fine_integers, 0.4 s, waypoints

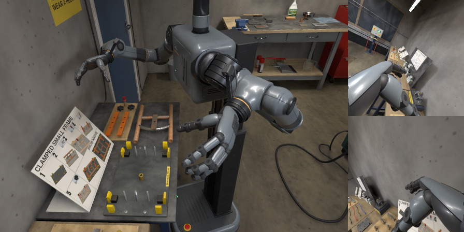R 489 -99 464, 13 86 -50, 98 -3 20, 96, tips 17 -13 122, 29 106 124, 6 107 125, -18 107 121. L 283 494 554, 91 -16 -38, -17 -98 0, 96, tips 17 13 122, 29 -106 123, 6 -107 125, -18 -107 121. Base. Camera 403 847 912, -21 -77 -60, -96 29 -3
48921,-9866,46374,-15704,-17033,-11096,9600,1683,-1268,12194,2906,10595,12350,560,10699,12462,-1797,10678,12109,28266,49378,55425,25198,-2239,16993,9600,1684,1261,12197,2906,-10596,12349,560,-10688,12459,-1799,-10703,12098,0,0,0

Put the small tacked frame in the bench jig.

48174,-9096,46269,-15204,-11874,-11062,9600,1682,-1267,12195,2905,10594,12350,560,10697,12462,-1797,10676,12109,28298,49374,55419,25202,-2238,16987,9600,1683,1261,12197,2905,-10594,12350,560,-10685,12460,-1800,-10705,12098,20,0,3
